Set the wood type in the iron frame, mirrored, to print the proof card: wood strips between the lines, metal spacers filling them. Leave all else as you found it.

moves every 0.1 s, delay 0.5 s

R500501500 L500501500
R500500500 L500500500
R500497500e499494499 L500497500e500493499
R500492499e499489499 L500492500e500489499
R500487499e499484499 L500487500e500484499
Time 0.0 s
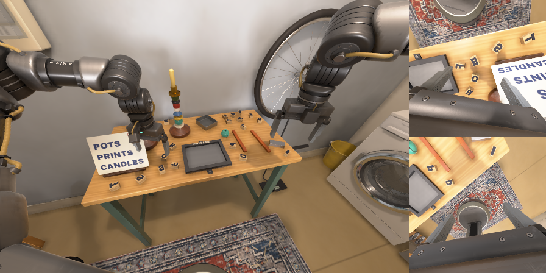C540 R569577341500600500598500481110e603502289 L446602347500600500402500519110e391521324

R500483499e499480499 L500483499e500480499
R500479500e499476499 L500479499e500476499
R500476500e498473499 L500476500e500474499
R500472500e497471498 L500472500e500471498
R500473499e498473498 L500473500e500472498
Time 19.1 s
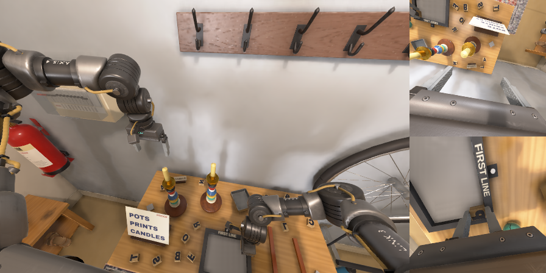C541 R542700293500600500518500598033e597604295 L446602345500600500402500519110e391520322

R501501499500500500510
R501501499500500500508
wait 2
R500496499
R499488499
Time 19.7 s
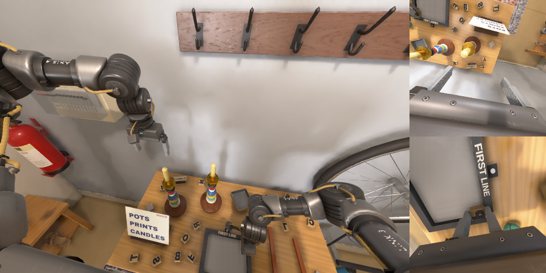C541 R542700293500600499518501598033e597604295 L446602345500600500402500519110e391520321

R491482500501502500500
R474481501501506502500
R456485503501509503511
R440491505501512504500
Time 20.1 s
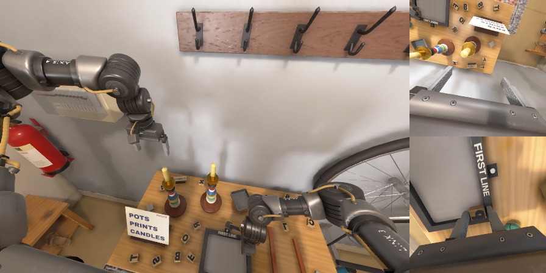C541 R542700293500600499518501598041e597603295 L446602345500600500402500519110e391520321

R432496505502514505500e446506511
R428498506502516506500e443506508
R429498506503516506500
R429498506503516506500
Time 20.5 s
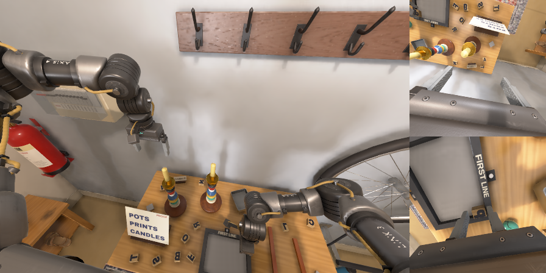C541 R535693293499600500523500597041e590602299 L446602345500600500402500519110e391520321

R434498505503515505500
R441499504503513504500
R453502504503510503500
R464506503502507503500
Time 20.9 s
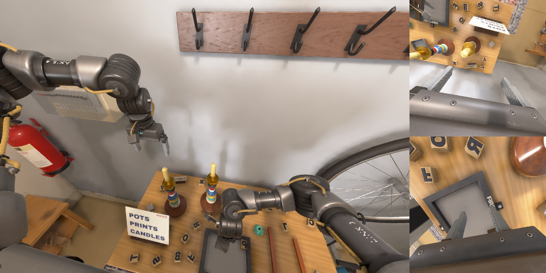C541 R509691296492600503541500591052e569605302 L446602345500600500402500519110e391520321

R477509502502505502500e480500495
R489510500
R496509500501501501500
R500506499
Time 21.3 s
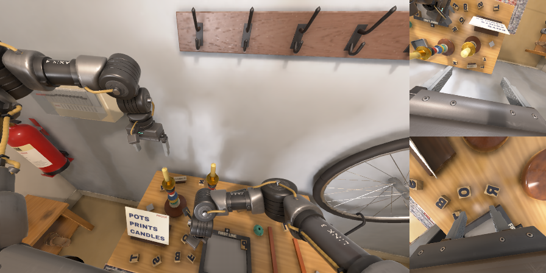C541 R483690298488599509558500581052e549608299 L446602345500600500402500519110e391520321

hold
R501501498
hold
hold
